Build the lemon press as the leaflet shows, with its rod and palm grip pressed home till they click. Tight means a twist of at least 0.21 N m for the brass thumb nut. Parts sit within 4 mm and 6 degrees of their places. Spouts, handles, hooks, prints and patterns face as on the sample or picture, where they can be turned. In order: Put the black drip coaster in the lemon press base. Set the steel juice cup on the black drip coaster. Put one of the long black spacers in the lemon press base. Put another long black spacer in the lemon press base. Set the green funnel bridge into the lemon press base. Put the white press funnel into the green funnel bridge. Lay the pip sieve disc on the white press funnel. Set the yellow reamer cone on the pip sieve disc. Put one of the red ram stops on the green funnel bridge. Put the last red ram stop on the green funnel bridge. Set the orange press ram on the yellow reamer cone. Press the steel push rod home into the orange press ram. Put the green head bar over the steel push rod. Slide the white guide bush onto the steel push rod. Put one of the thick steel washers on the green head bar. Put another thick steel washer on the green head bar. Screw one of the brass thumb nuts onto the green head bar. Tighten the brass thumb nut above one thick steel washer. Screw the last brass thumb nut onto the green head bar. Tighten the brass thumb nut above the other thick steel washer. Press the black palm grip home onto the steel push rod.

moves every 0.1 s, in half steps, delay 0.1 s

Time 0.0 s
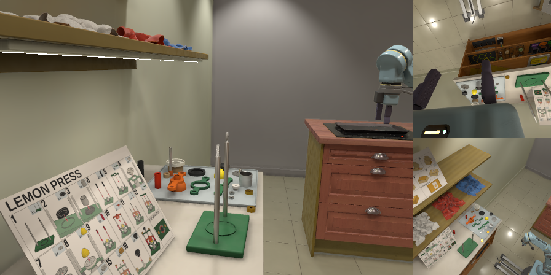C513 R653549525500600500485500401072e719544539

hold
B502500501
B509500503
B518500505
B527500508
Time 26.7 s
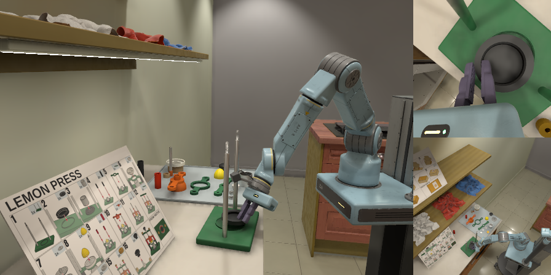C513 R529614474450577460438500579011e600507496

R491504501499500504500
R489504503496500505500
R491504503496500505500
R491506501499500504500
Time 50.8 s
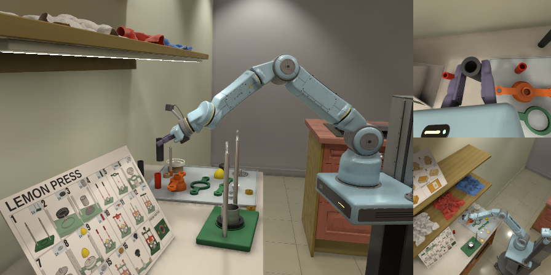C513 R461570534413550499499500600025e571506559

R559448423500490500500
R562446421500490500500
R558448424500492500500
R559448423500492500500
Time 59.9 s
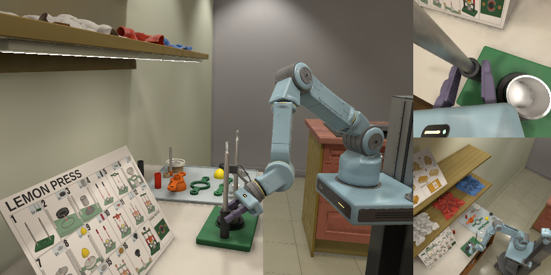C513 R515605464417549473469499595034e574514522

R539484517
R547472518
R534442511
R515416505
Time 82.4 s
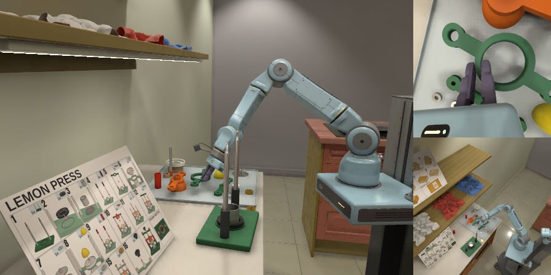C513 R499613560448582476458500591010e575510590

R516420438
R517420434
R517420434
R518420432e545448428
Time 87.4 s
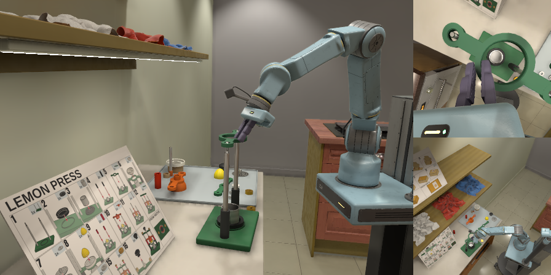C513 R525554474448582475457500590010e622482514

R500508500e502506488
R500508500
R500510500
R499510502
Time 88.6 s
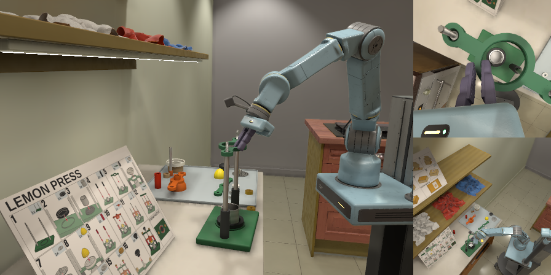C513 R525560474448582475457500590010e621483512

R500544500
R501552503
R502560501
R500564500
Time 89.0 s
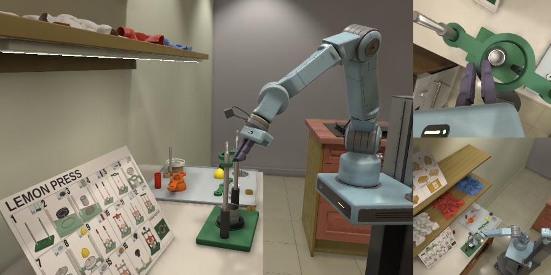C513 R525569474448582475457500590010e617485511

R500566500
R501566503
R502564501
R502562501
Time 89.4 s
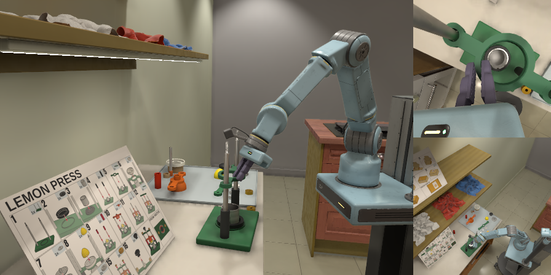C513 R524584474448582475457500590010e609489510

R500554500
R500544500
R502528501
R502518501
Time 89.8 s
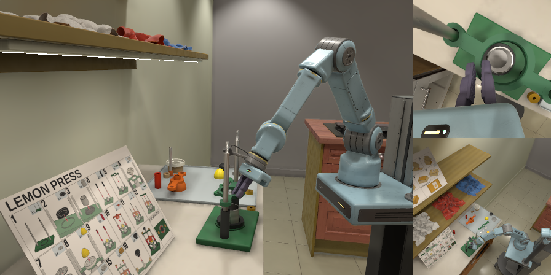C513 R524596474448582475457500590010e600494512

hold
R500502500
R499498502500502500500
hold
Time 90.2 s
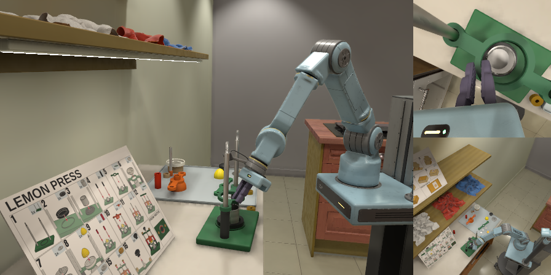C513 R525599474448582475457500590010e598495513

hold
R502500501500500500510
R502500501500500500509
hold
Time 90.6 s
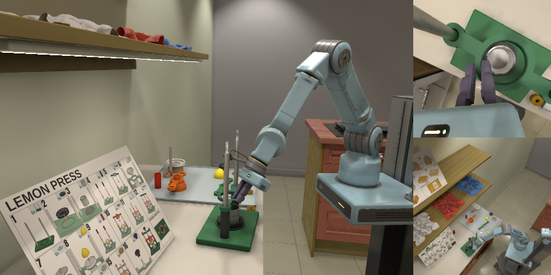C513 R525599474448582475457500590010e598495513

R500500500
R500498500
R499488504
R496472505
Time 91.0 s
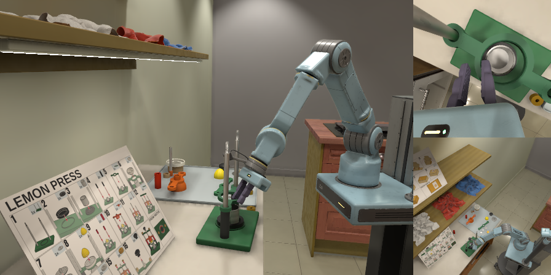C513 R525598474448582475457500590019e598495512

R493448508
R487428513
R479410518
R474400521500502500500
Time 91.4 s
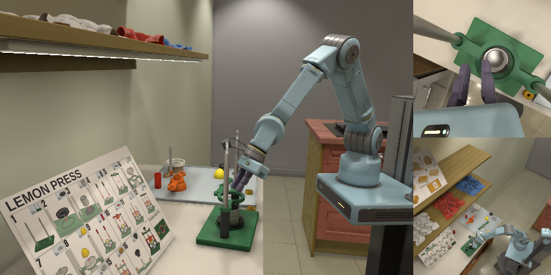C513 R523588476448582475457500590019e605491512

R474398523e537474510
R475398524e528476518
R472398529500502500500e521480520
R471398530499502502500
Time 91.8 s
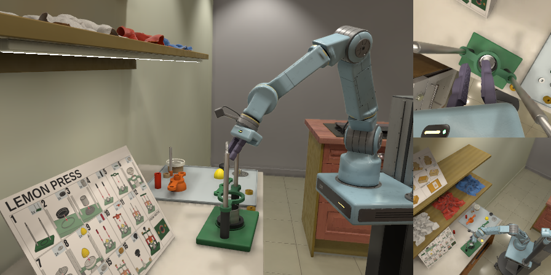C513 R517565481448582475458501591019e613485514

R466412546501504503500
R460434565501506503500
R456470582499506502500
R458504596499506502500
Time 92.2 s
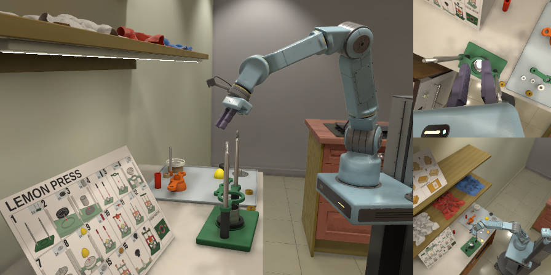C513 R510546492446581477461500592019e615482520

R462532597499508502500
R466548590499508502500
R468554591499508502500
R468554592499508502500
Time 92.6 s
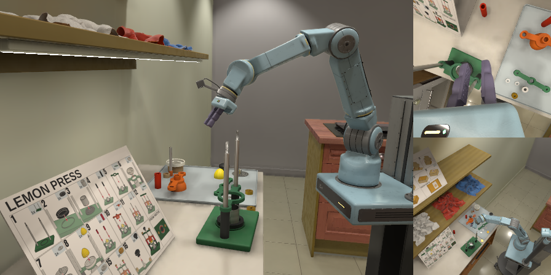C513 R502551512444580480466500594019e607482527

R468552591499506502500
R468554591500506500500
R468554592499508502500
R468554591499508502500
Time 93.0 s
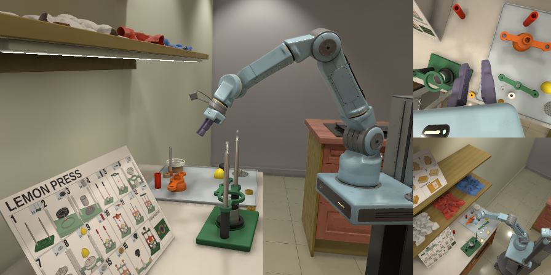C513 R495563533442580483471500596019e597485536

R470554591499506502500
R468552591499506502500
R468554592499508502500e455532565
R468554592499508502500
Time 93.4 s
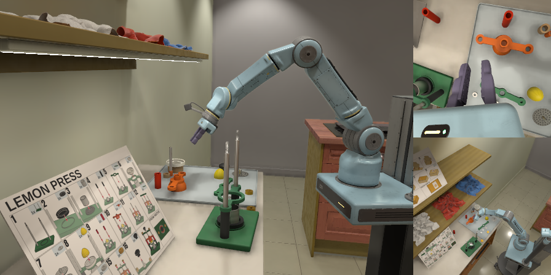C513 R488575553440579485476500597019e586491548

R469552593499508502500
R468552591499506502500
R468554591499506502500
R468552591499508502500
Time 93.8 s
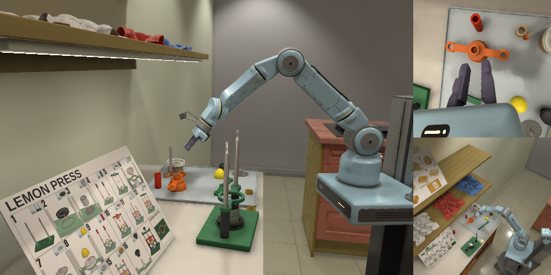C513 R481587574439578489482500598019e577500562

R469550589499508502500
R469550587499506502500
R476544574499506502500
R479536563501506503500
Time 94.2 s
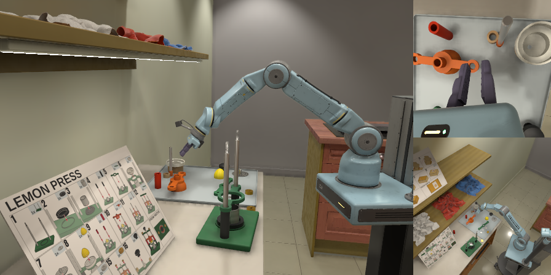C513 R474599593437577491487500599019e569512574

R482528549
R487524540499502502500
R492514525
hold
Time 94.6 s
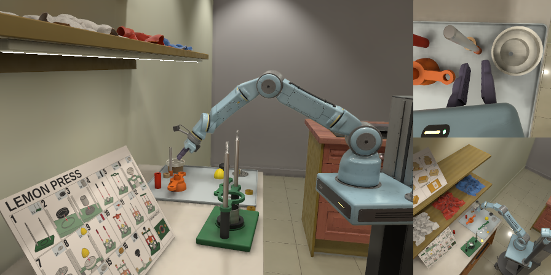C513 R470605604436577493490500599019e565521581

R501500498
hold
R499500502500500500497
R492506506
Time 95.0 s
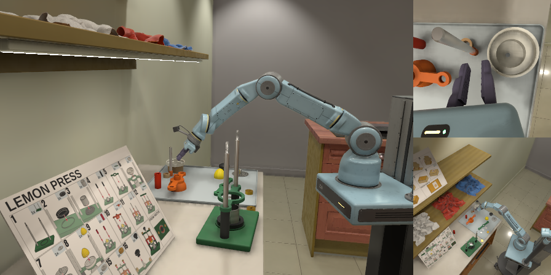C513 R470606606436576493490500600019e564522581

R486516512
R482528515500502500500
R483534513
R489530507
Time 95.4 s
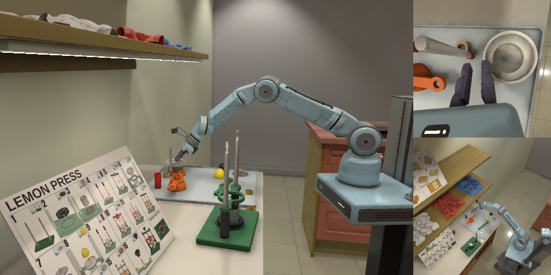C513 R467608608436577493490500600016e562527582

R498522499
R501512498
hold
hold
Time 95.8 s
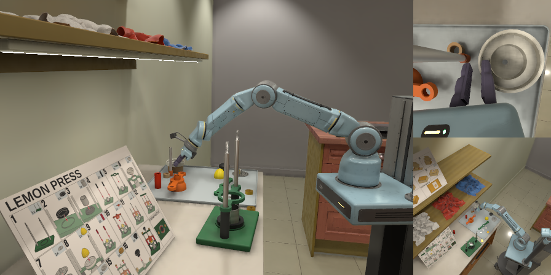C513 R466615609436577494491500600016e561531583

hold
R501500498500500500484
hold
hold
hold
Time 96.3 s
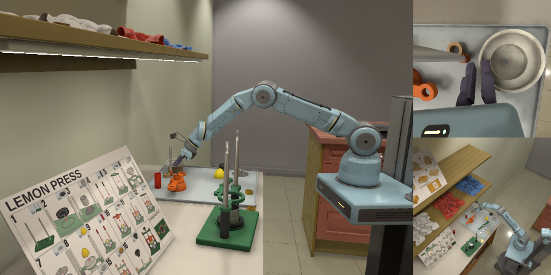C513 R466615609436577494491500600004e561531583

hold
hold
hold
hold
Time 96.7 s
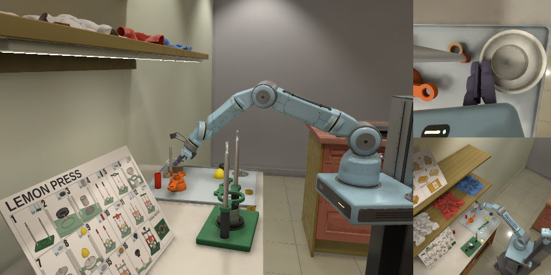C513 R466615609436577494491500600002e561531583

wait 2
R499492502
R500476500503498499500
R501456498
R501440498500500500500
R499424497
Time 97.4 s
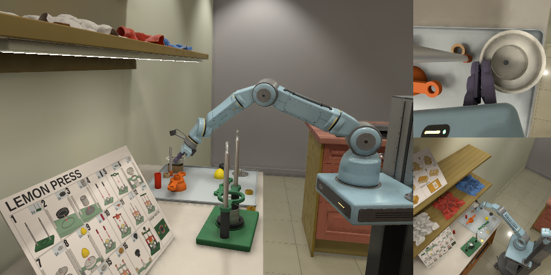C513 R466609609436577494490499599002e561528581

R501410498
R500402500
R498396499
R501394498
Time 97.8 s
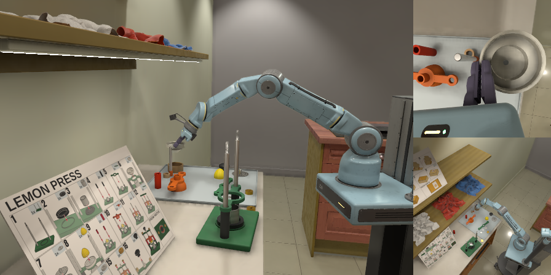C513 R466590608436577494490500600002e565519577

R502392494
R509396486500498500500
R518402470500496500500
R530416449502492501500
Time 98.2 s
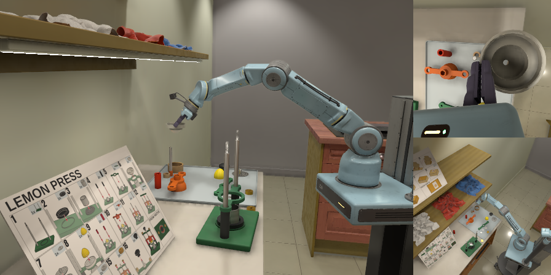C513 R466567607436577493490500599002e570510573

R542436430502490501500
R550458418500490500500
R555470411499488497500
R555476409499488497500
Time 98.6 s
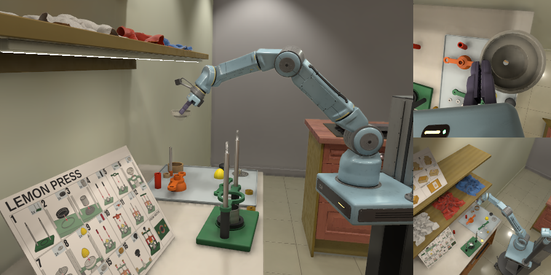C513 R475552592436576490483499599002e580496564

R555478411500488500500
R555478409500486500500
R557478409500486500500
R555478411501488498500
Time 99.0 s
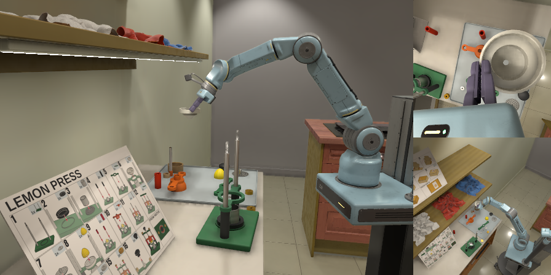C513 R487547572438577483473499596002e594485556

R556476407501488498500
R557476409500488500500
R556478413500488500500
R554478412500488500500
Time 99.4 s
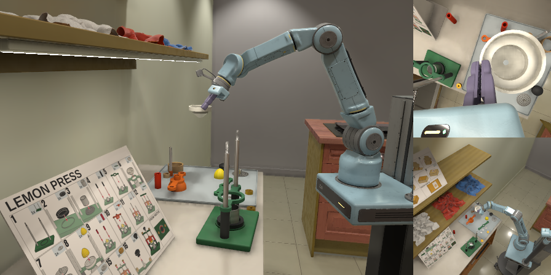C513 R500542552440577478465499593002e607478550

R555478409500488500500
R558476407499488497500
R557476411501488498500
R555478411500488500500
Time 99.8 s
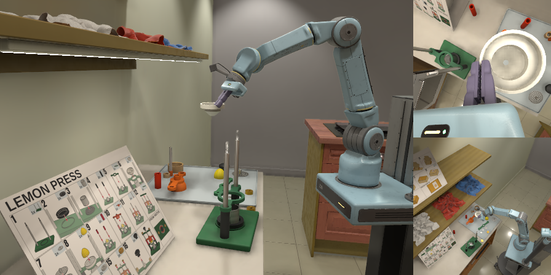C513 R512537532442577472456499590002e620473546

R555476409500488500500
R557476411500488500500
R557476409500488500500
R555478411500488500500
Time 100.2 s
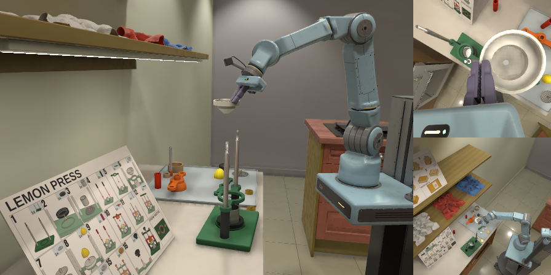C513 R525532512445577467448499585002e630470545

R555480409500486500500
R553492410500486500500
R551510409498488499500
R540538416498488499500
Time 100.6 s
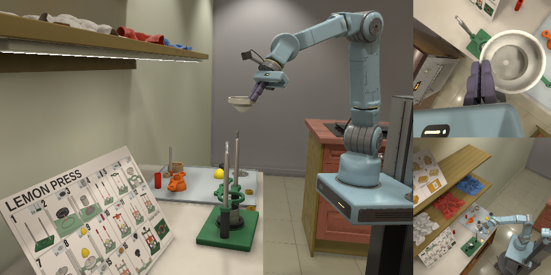C513 R537528492448577462440499580002e635469545

R521570435500490500500
R504592455500492500500
R492602472
R488604486500496500500
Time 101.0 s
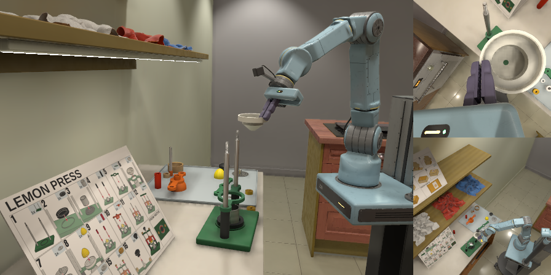C513 R542542477452577458434500575002e631471537

R487606489
R482604490500498500500
R483602488500498500500
R488578492
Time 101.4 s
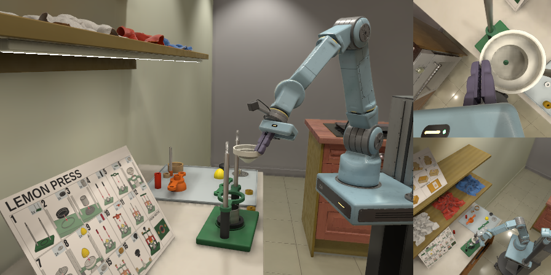C513 R539565473452577457433499574002e617477532

R495534496500498500500
R503506499
hold
hold
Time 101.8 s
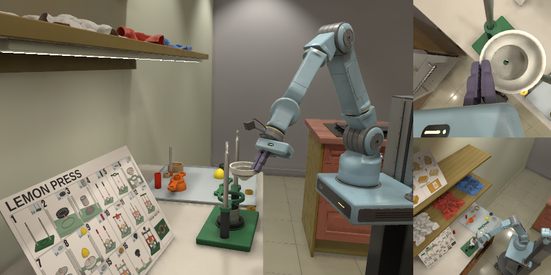C513 R537575472453577457432499573002e607481533

hold
R487530500
R475558498
R470552501
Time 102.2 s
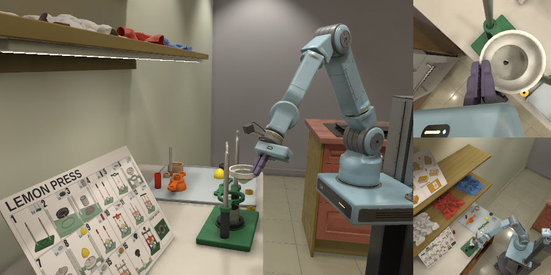C513 R536580472453577457432499573002e605482533

R478528503
R488510504
hold
R500500500500498500500
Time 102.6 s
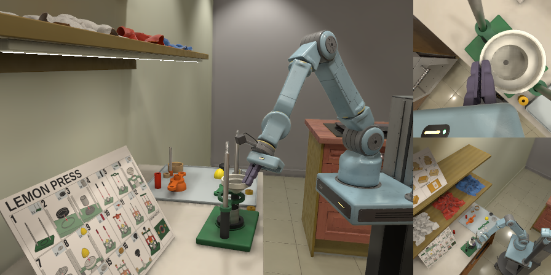C513 R531586473453577457432499573002e595487535

hold
R500500500500500500500
R500500500
R496502501
R491504501
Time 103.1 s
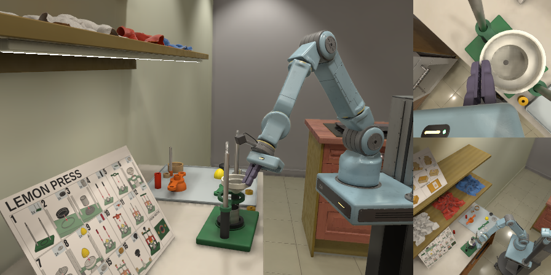C513 R532586473453577456431500573002e595487535

R491504503
R491504503498500499500
R491506501
R494508500
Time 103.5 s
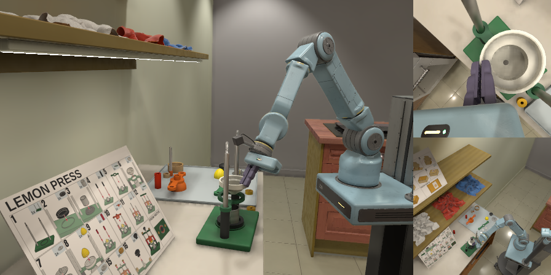C513 R530587473454577456431500573002e593489536

R496510499
R496510501
R496510501
R500510500
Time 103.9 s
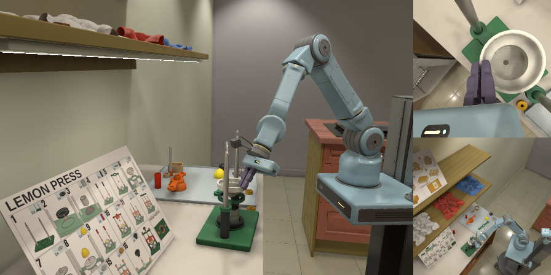C513 R528589473454577456431500573002e591490537

R500512500e492506499
R499512502e492506499
R500512500e491506501
R500510500e491506501
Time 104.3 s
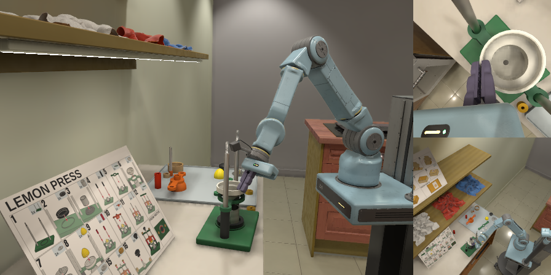C513 R528591473454577456431500573002e589492537

R500510500e493506502
R500512500e493508502
R500512500e491508501
R500510500e491506501
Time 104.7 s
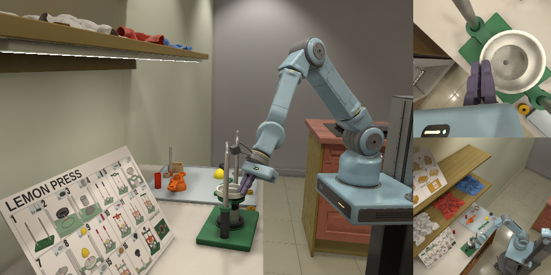C513 R528594473454577456431500573002e587493537

R499510502e491506501
R499512502e491508501
R500514500500500500500e491508501
R500500500
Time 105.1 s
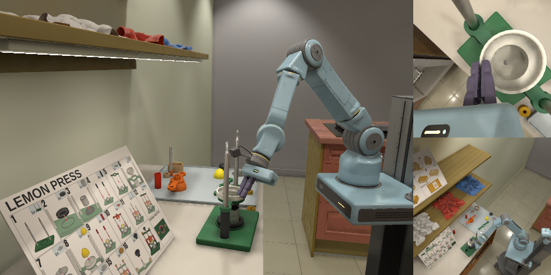C513 R528596473453576456431500572002e585494537

hold
R498498499
R500498500
hold
